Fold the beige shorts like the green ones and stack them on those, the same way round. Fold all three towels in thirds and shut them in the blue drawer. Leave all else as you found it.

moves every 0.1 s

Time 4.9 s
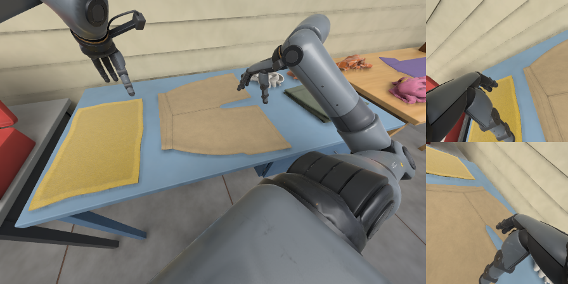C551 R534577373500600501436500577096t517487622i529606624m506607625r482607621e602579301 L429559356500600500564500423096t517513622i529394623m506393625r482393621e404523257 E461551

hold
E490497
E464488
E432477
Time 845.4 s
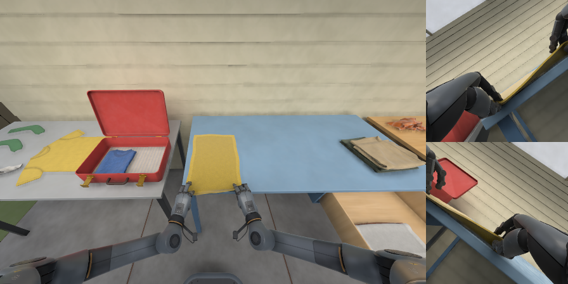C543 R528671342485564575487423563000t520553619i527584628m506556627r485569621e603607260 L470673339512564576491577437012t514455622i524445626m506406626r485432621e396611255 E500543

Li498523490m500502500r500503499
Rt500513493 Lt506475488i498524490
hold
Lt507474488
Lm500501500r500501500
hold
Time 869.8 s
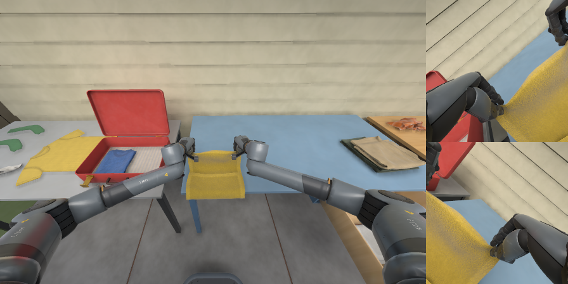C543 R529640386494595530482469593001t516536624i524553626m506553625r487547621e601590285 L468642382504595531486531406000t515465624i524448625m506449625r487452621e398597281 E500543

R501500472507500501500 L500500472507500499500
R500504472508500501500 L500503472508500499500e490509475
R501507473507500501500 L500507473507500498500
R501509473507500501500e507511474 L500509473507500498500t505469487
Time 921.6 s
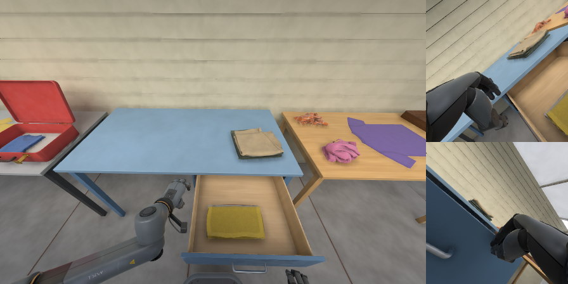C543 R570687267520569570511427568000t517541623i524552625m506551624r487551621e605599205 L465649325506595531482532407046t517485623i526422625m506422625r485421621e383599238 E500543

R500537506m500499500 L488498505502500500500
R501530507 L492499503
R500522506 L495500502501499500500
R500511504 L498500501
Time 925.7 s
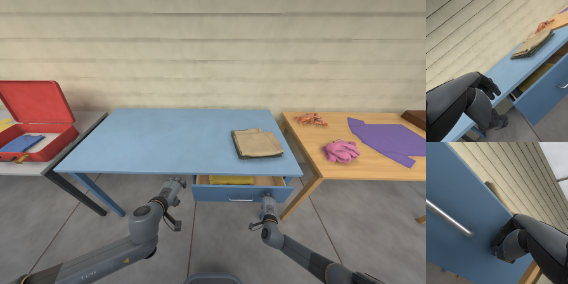C543 R571701352521569569510428569000t516539623i524550624m506549624r487551621e588620251 L461648327506594533483534408046t517485623i526422625m506422625r485421621e382597237 E500543

R500500519
R500500518
R500500516
R500500514
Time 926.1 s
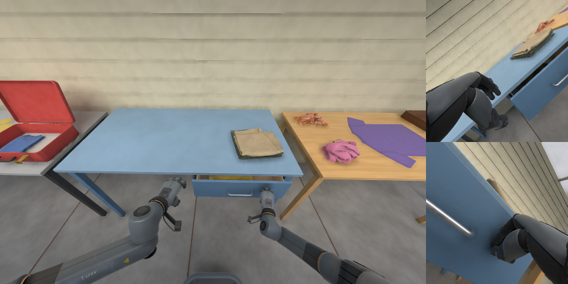C543 R571701359521569569510428569000t516539623i524550624m506549624r487551621e585621257 L461648327506594533483534408046t517485623i526422625m506422625r485421621e382597237 E500543

R500500512
R500500510
R500500506t500503499
Ri500499500
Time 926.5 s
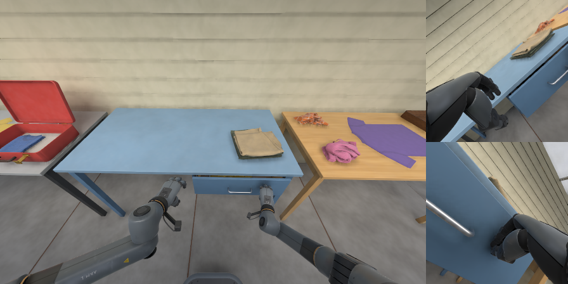C543 R571701363521569569510428569000t516539623i524550624m506549624r487551621e583621260 L461648327506594533483534407046t517485623i526422625m506422625r485421621e382597236 E500543

Ri500499500
Rt501503499i500500499
R500500501i500500499
R500500503i500500499
R500500505i500500501
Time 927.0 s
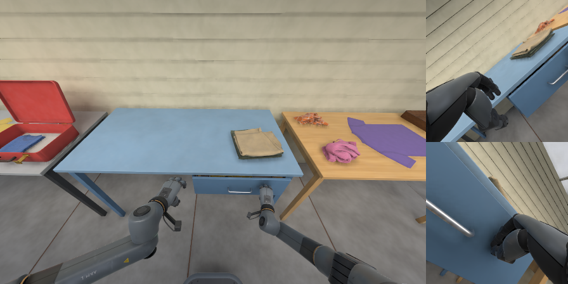C543 R571701364521569569510428569000t516539623i524551624m506549624r487551621e583621260 L461648327506594533483534408046t517485623i526422625m506422625r485421621e382597237 E500543

R500500506
R500500507
R500500507
R500500507
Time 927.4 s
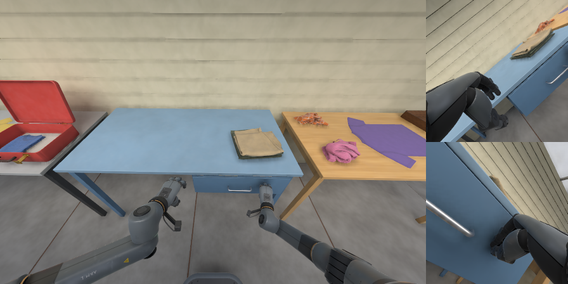C543 R571701366521569569510428569000t516539623i524550624m506549624r487551621e582620262 L461648327506594533483534408046t517485623i526422625m506422625r485421621e382597237 E500543

R500500506
R500500506i500501500
R500500507
R500500507t500503499
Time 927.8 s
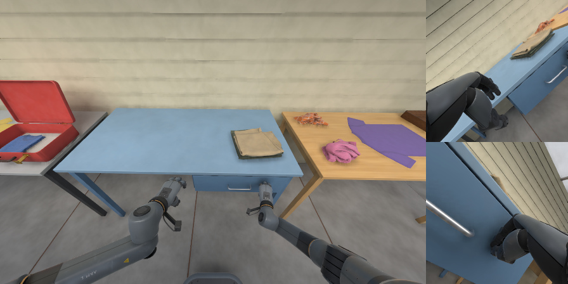C543 R571701369521569569510428569000t516539623i524550624m506549624r487551621e581620264 L461648327506594533483534408046t517485623i526422625m506422625r485421621e382597237 E500543

R500500507
R500500506
R500500506
R500500507
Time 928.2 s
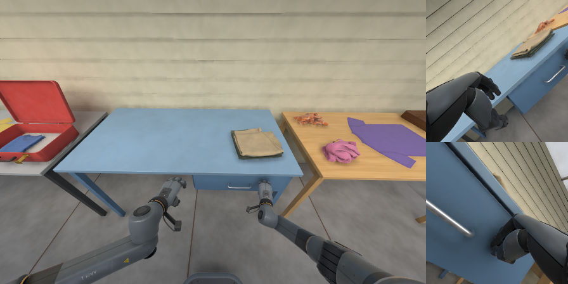C543 R571701371521569569510428569000t516539623i524550624m506549624r487551621e579620267 L461648327506594533483534408046t517485623i526422625m506422625r485421621e382597237 E500543

R500500507
R500500507
R500500507
R500501507
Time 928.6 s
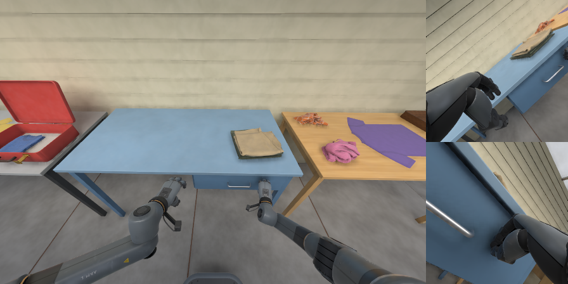C543 R572701373521569569510428569000t516538623i524549624m506548623r487551621e578620269 L461648327506594534483534408046t517485623i526422625m506422625r485421621e382597237 E500543

R500501500
hold
hold
hold
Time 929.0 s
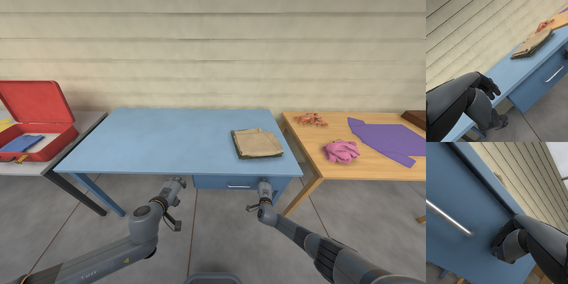C543 R571701372521569569510428569000t516539623i524550624m506549623r487551621e578620268 L461648327506594533483534407046t517485623i526422625m506422625r485421621e382597236 E500543

hold
hold
R499499492
R499498480
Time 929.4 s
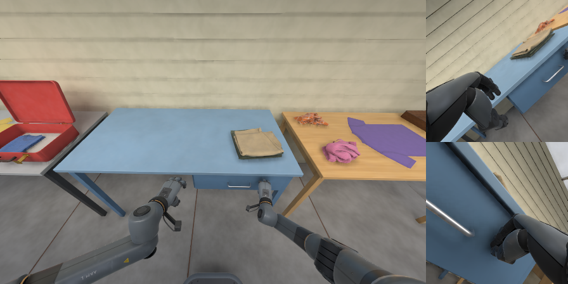C543 R571701371521569569510428569000t516539623i524551625m506550624r487551621e579620266 L461648327506594533483534407046t517485623i526422625m506422625r485421621e382597236 E500543

R499497464
R499494457
R500496471
R500499490i500499499
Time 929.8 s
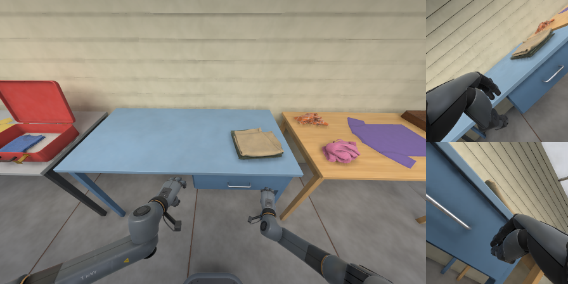C543 R571699357521569569510428569000t516540623i524551625m506550624r487551621e588620254 L461648327506594533483534408046t517485623i526422625m506422625r485421621e382597237 E500543

R499500500
R499501501t501503499
Ri500498500
hold
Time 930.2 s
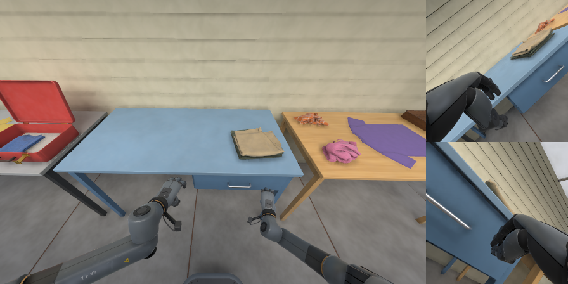C543 R571699357521569569510428569000t516540623i524552624m506550624r487551621e588620253 L461649327506594533483534407046t517485623i526422625m506422625r485421621e382597236 E500543

R500499499
R500500499t501504500
Ri500498499
hold
